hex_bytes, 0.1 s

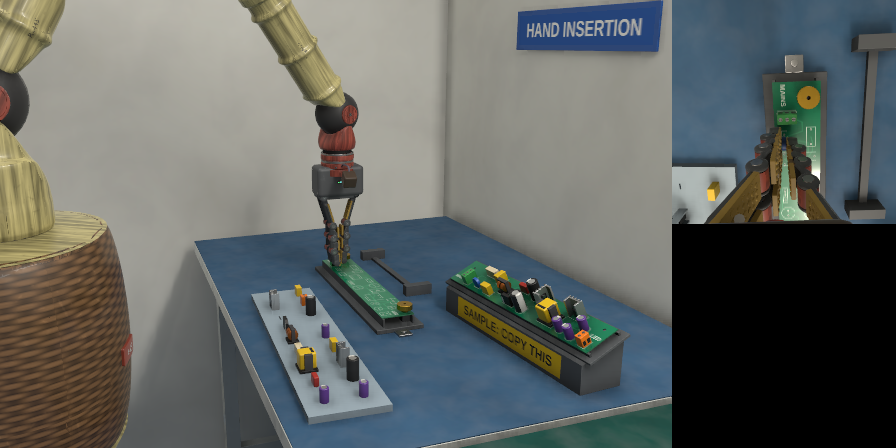R -2 410 1331, 0 100 -1, 95 1 31, 5. Base. Camera 466, 0 25 97, 100 2 0

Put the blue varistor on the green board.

7F880C810800800800FF5800800800
